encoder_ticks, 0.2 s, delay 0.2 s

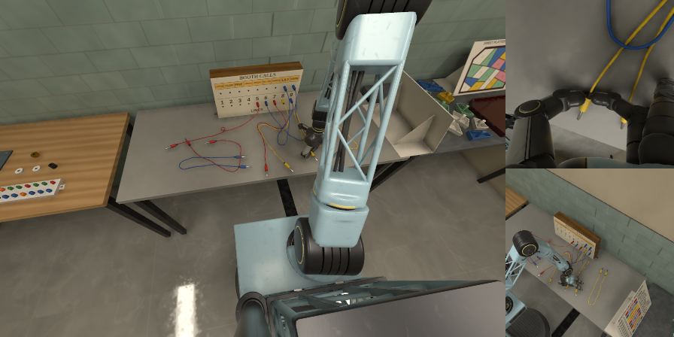R joints 10 32 -12 125 4 23 32, 540 -198 3, -3 -8 -100, 57 -82 5, 8, tips 0 -19 156, 30 117 164, 0 12 159, -30 115 165. Torso joints 494. Base. Camera 8 193 781, 52 -8 -85, -14 -99 0
2157,2415,1911,3474,2094,2310,2411,8,0,-19,156,30,117,164,0,12,159,-30,115,165,494,0,0,2048

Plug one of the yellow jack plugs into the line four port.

2149,2390,1903,3475,2088,2334,2415,0,0,-14,155,30,105,173,0,4,155,-30,102,173,494,0,0,2048
